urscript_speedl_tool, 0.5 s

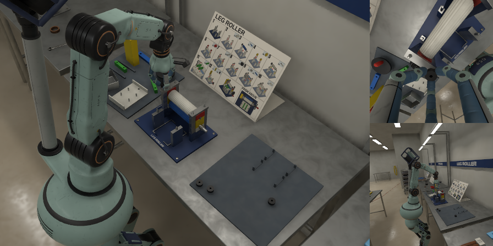R -82 1022 1096, 0 100 1, -67 1 -74, 20, tips 0 -18 146, 16 9 146, -16 8 146. Base. Camera 2076, 0 75 66, 100 0 0

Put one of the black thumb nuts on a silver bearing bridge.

speedl(in_tool([0.000, 0.000, 0.023, 0.00, 0.00, -0.01]), a=5)
rq_move(245)
set_thumb([0.000, 0.000, 0.000])
set_index([0.000, 0.000, 0.000])
set_middle([0.000, 0.000, 0.000])
set_base([0.000, 0.000, 0.000])
